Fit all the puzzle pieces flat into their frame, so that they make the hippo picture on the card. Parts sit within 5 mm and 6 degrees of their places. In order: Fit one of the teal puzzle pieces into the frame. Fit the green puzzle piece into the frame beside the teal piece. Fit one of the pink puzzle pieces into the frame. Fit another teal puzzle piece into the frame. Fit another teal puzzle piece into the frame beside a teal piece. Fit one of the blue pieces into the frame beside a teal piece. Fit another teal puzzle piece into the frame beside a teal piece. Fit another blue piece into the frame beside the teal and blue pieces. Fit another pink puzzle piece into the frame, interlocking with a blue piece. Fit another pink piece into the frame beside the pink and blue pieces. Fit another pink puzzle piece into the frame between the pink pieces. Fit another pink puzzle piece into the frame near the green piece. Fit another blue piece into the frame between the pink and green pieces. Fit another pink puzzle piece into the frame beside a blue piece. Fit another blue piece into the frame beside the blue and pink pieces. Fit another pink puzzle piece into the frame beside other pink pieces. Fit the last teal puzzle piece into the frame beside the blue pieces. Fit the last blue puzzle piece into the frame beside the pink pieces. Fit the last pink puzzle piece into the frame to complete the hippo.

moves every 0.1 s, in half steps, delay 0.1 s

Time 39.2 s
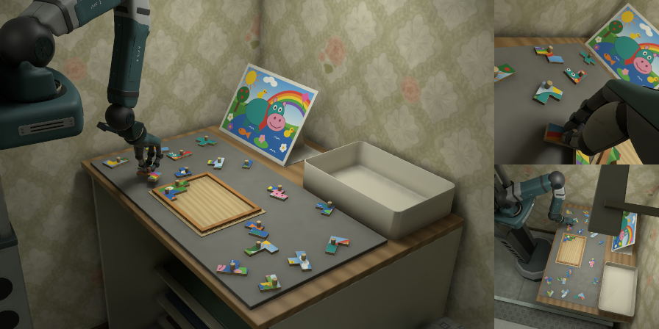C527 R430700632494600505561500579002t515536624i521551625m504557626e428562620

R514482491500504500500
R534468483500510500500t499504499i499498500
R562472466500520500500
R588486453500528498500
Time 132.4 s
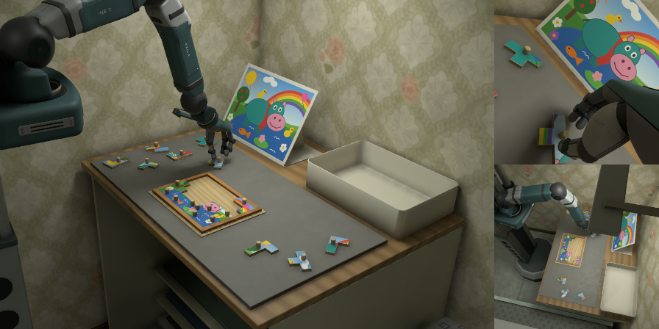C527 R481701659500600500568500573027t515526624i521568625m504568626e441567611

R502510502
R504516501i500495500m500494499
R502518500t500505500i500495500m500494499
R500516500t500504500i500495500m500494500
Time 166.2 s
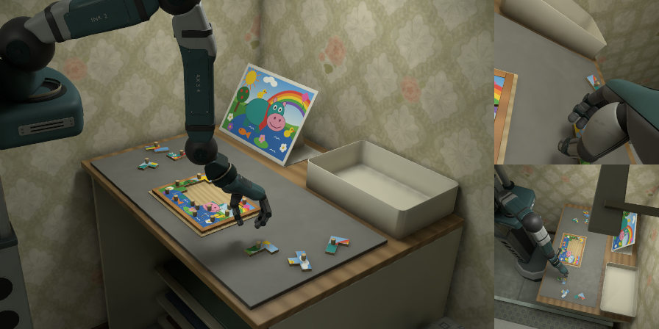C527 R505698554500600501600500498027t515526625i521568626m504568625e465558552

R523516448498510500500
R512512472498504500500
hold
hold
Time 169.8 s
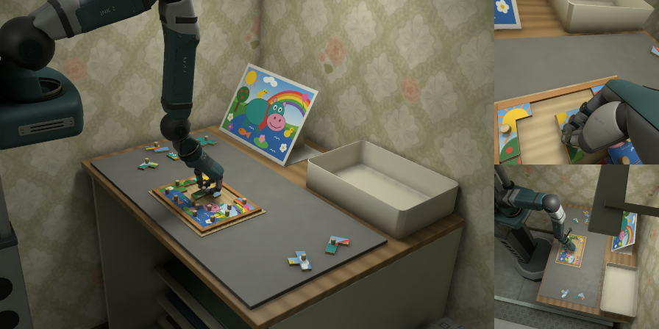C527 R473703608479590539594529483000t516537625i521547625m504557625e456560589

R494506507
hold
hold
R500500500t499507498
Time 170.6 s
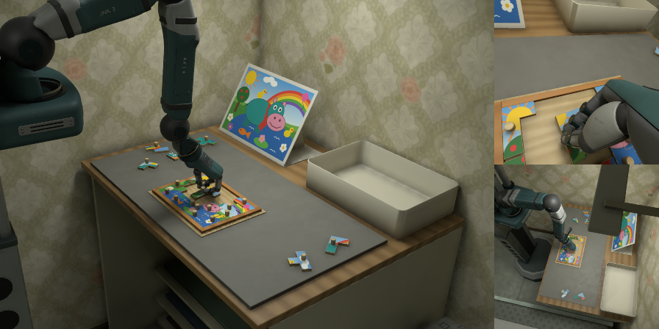C527 R473703609479590539594529484001t516536625i521547625m504556625e456560590

hold
hold
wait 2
R498502502500500498500t499503499m500499500
R497504503503500497500t500499500m500501500
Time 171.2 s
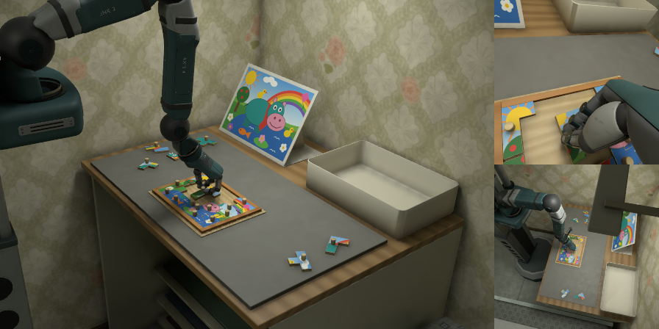C527 R473703609479590539594529484001t516536625i521547625m504556625e456560589

Rt500497500i500502500m500503500
R498502502t500496500i500506501m500505501
R498496500t500490499i501519500m500511500
R500490500500498498500t499490499i501521500m500514500
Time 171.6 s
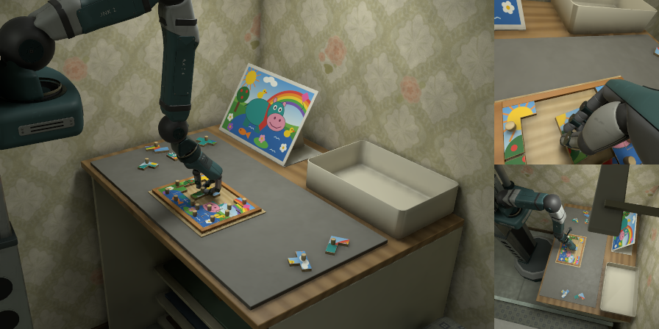C527 R472703609480590540595528485005t516533625i521549625m504558624e456561590

R500474502497490493500t499494499i500515499m500510500
R498462502495478487500t499499500i499506500m500502501
R497466503487458477500t500501500
R496480507478440469500
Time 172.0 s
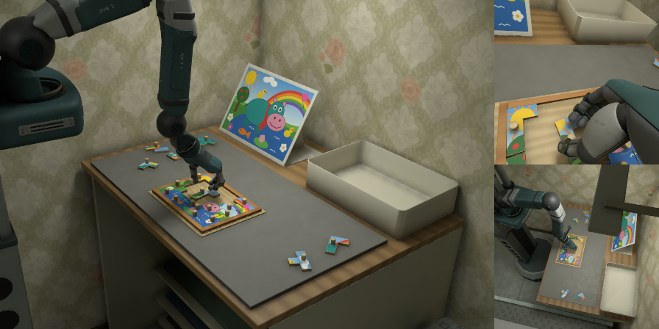C527 R472698609482592536597522492029t515525624i521568625m504570625e455557589

R496494509471432465500
R494504509470434469500
R494516507474448478500
R497522505481464486500
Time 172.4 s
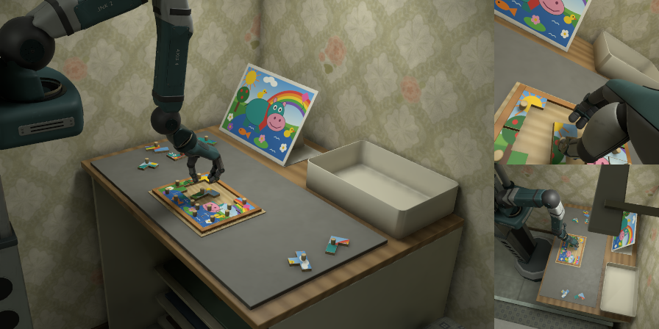C527 R472696609494599510593502537027t515526624i521568625m504568625e453556592

R499516504491482494500
R498506502
R498500502500500500500
hold
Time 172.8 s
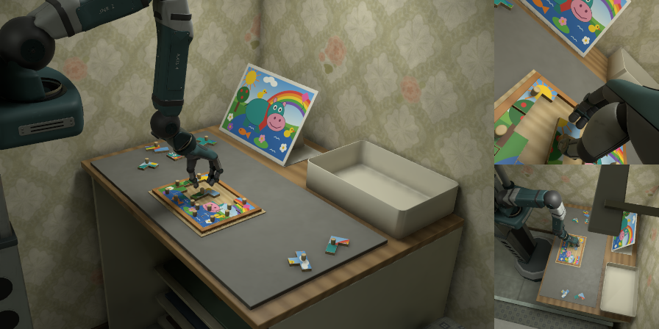C527 R472700609499600501586500552027t515526624i521568625m504568625e453559593

hold
hold
R498504498490480492500t500505500i500497500m500495500
R497510495479464483500
R497516495484472488500t500505500i500497500m500495500
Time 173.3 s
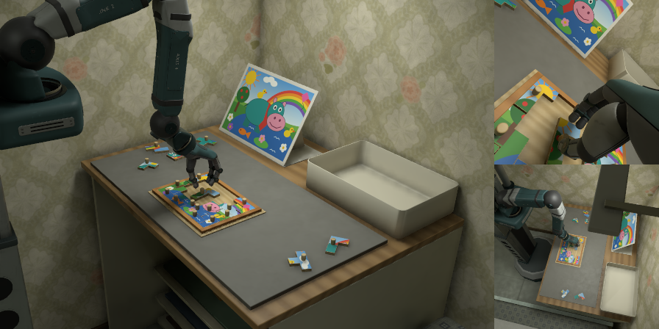C527 R472700609502600497582500557026t515526624i521567625m504567625e453559594

R498520498493486494500t500504500i501497500m500495500
R500516500t500504500i501497500m500495500
R500508500t500504500i500497500m500495500
R498504500t500504500i500496501m500495500
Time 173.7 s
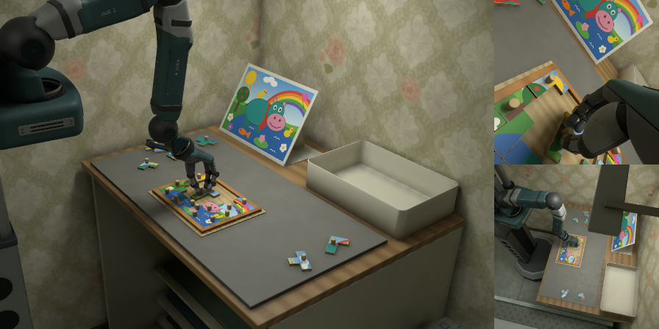C527 R472704608509599490574500568015t515532624i521563625m504560625e454563595

R500502500500500500500t500504500m500495500
Rt500505500i500495500m500495500
Rt500505500i500493500m500494500
Rt500501499i500497499m500499499
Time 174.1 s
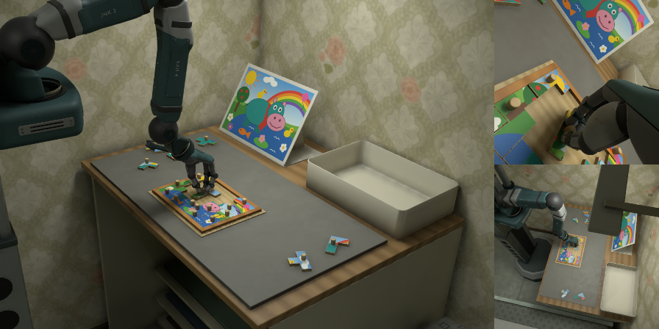C527 R471704609509599490574500568006t515536625i521560626m504555626e454564595

Rt500505498i500496498m500499499
Rm500501499
Rt500507498i499495499m500499500
Rm500498500
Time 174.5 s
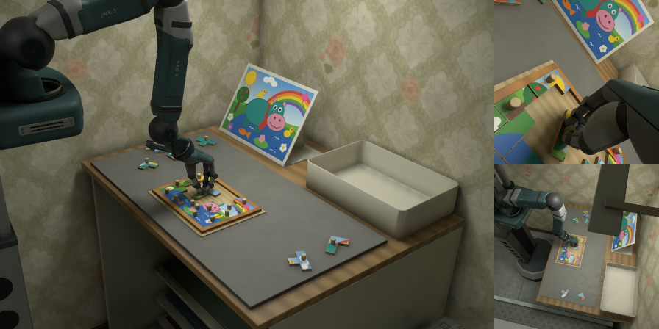C527 R471704608509599490574500568004t515537624i522558625m504553625e454564595

hold
hold
R503492495512524511500
R507486487526550520500
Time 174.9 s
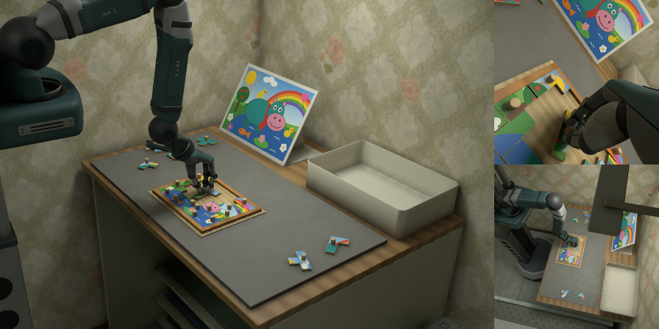C527 R471704609509599490574500568003t515537624i521558626m504553626e454563595

R505488485533558519500
R505494487534554515500
R503502495521534508500
R500510502507510504500t502506499i500495498
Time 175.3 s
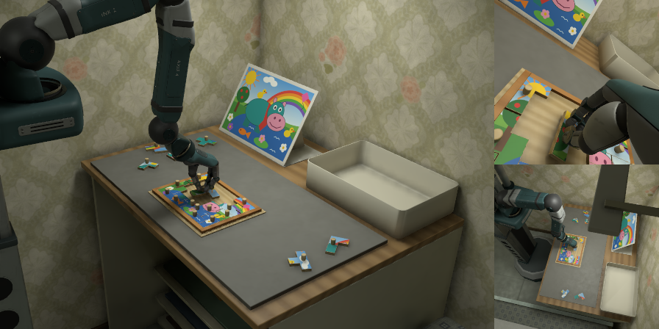C527 R472702607496599512594500534003t515537624i521558626m504553626e456562591

R497512505
R497512505500498500500
R499506504
R500500502498496500500
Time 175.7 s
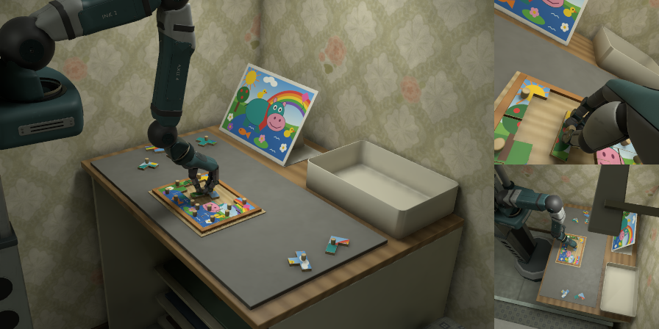C527 R472704608495599516595500530003t515537625i522558626m504552625e456565592

R500492502495490497500
R500482502491484496500
R499476504489482496500
R500476502489482496500
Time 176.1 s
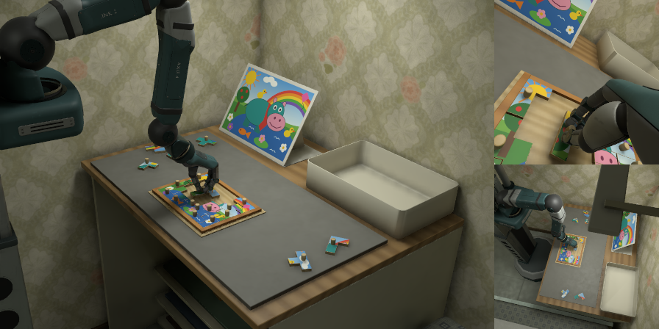C527 R472702608496599510593500538003t516537625i522558626m504552626e455561592

R500486502492488498500
hold
R500498500
hold
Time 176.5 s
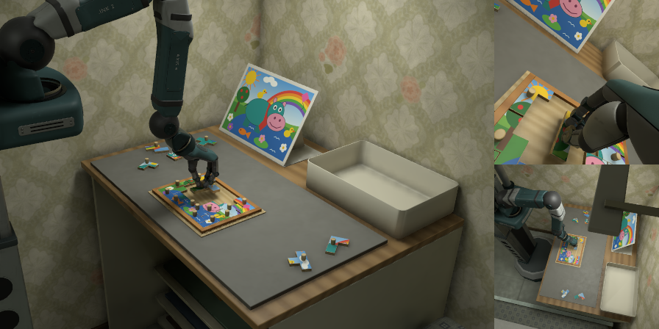C527 R471699608497600505590501544003t516537625i522558626m504552626e454559592

R500498502
R495484515502498500500
R488472530504496501500
R475486550505494503500
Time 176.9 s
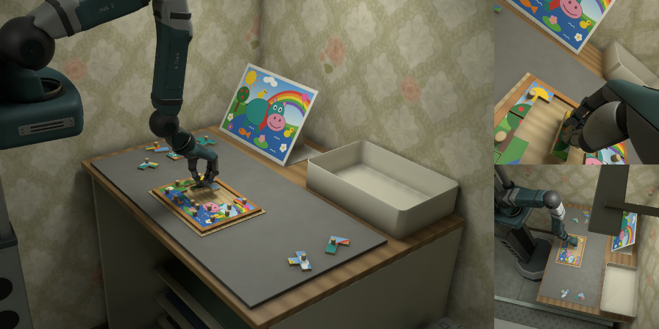C527 R471698610497600506589500545003t516537625i522558626m504552626e453557593

R470508563505492505500
R480526545503494503500
R492530517
R498520502
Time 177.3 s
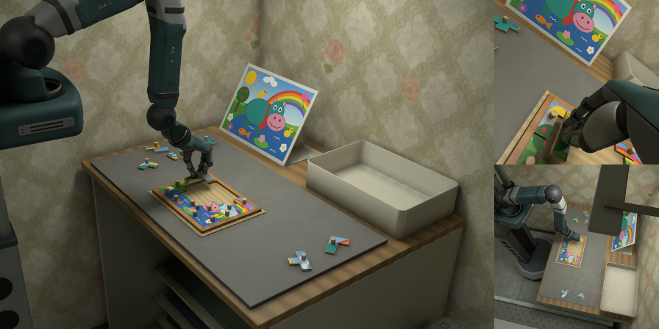C527 R466699620494599509587501549003t516537625i522558626m504552626e449560600

hold
hold
hold
hold
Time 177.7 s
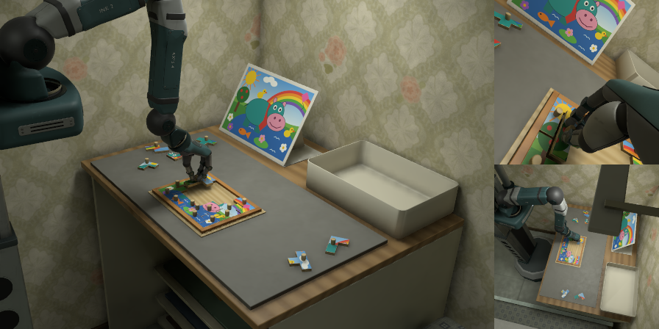C527 R466701620494599509587501549003t516537625i522558626m504552626e449561600

R502502500
R502510500
R500516500
R498514502
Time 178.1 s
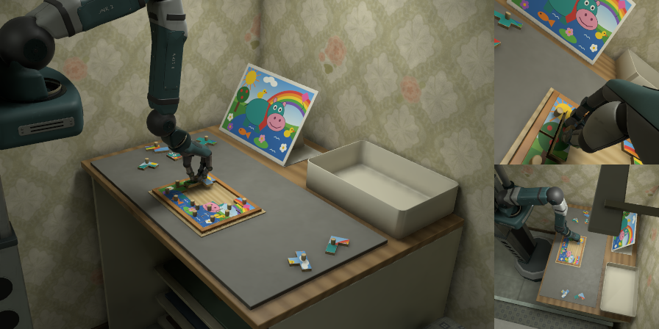C527 R466702620494599509587501549003t516537625i522558626m504552626e449562601

R497510503
R498506502500500500500
hold
R500502500
